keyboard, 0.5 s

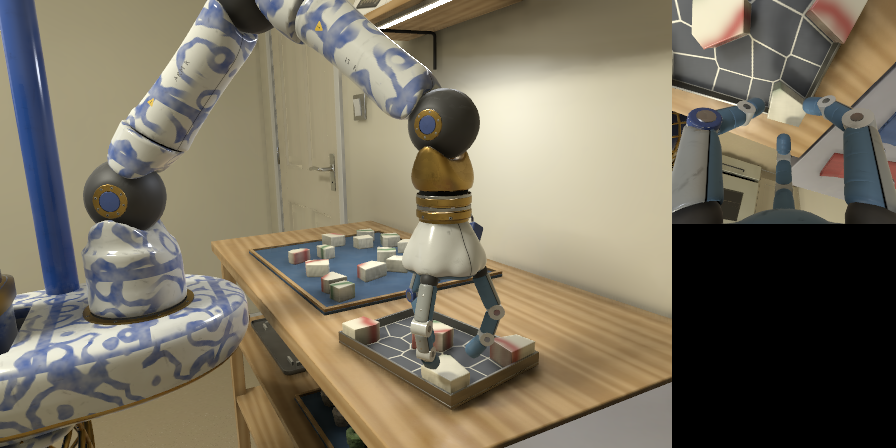R 115 250 510, 0 100 -1, 40 -1 -91, 48, tips 0 -32 146, 28 16 147, -28 16 147. Base. Camera 310, -1 19 98, 100 4 0

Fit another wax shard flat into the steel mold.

> a3 r2 w18 q2 z3 thumb 0 -2 0 index 1 1 0 middle -1 1 0
